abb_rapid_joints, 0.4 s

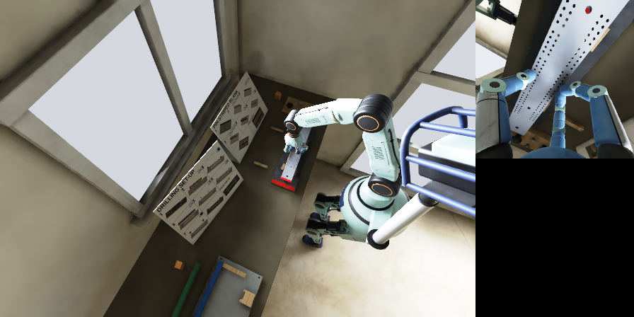R joints 9 18 111 -2 50 -8, 386 -78 78, -15 -3 -99, 99 1 -15, 33, tips 0 -42 146, 6 15 139, -6 15 139. Torso joints 249. Base. Camera 343 646 1238, 23 -42 -88, -90 -43 -3
MoveAbsJ [9.1,17.9,111.2,-2.2,50.4,-8.4], vmax, fine, tool0;
g_MoveTo 33.5;
Set_thumb [0.0,-42.5,146.0];
Set_index [6.3,14.7,138.9];
Set_middle [-5.6,14.7,138.8];
Set_torso [248.8];
Set_base [0.0,0.0,0.0];

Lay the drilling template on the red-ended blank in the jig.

MoveAbsJ [9.4,18.7,110.5,-2.3,50.3,-8.6], vmax, fine, tool0;
g_MoveTo 18.8;
Set_thumb [0.0,-11.6,135.8];
Set_index [-5.1,-2.9,128.3];
Set_middle [4.7,-2.9,128.4];
Set_base [0.0,0.1,0.0];
